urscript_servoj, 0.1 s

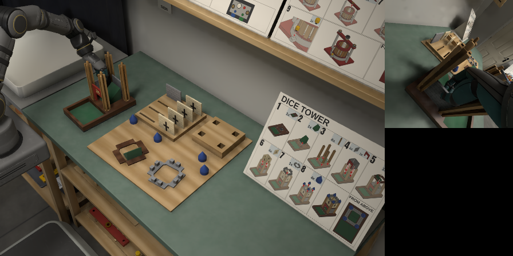R joints -26 42 -5 86 -33 67 127, 517 80 98, 4 4 -100, 5 -100 -4, 2, tips 13 32 104, 18 48 104, 3 46 102. Torso joints 579. Base. Camera -201 -1159 1119, 51 53 -68, 71 -70 0
servoj([-0.4482, 0.7342, -0.0842, 1.4948, -0.5735, 1.1631, 2.2129])
rq_move(249)
set_thumb([0.013, 0.032, 0.104])
set_index([0.018, 0.048, 0.104])
set_middle([0.003, 0.046, 0.102])
set_torso([0.579])
set_base([0.000, 0.000, 0.0000])

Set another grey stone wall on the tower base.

servoj([-0.4476, 0.7357, -0.0846, 1.4934, -0.5731, 1.1631, 2.2120])
rq_move(244)
set_thumb([0.013, 0.031, 0.104])
set_index([0.018, 0.049, 0.104])
set_middle([0.003, 0.048, 0.102])
